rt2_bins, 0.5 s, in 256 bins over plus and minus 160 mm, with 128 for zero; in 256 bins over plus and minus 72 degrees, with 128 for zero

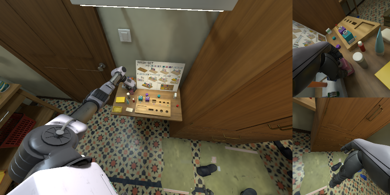R 270 -330 83, 0 0 -100, 100 0 0, 96, tips 15 -12 123, 26 105 124, 5 106 125, -16 106 122, -40 102 103. L 487 535 61, 0 -1 -100, -58 82 0, 32, tips 15 -22 124, 22 -69 125, 5 -69 125, -11 -40 64, -27 -38 58. Base. Head 45 60. Camera 207 47 856, 35 36 -87, 71 -70 0

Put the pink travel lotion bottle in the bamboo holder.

0 128 128 128 128 128 128 0 128 128 128 128 128 128 128 128 128 128 128 128 128 128 128 128 127 156 129 129 140 212 128 126 127 128 130 128 128 130 128 128 128 125 128 128 126 128 128 128 128 128
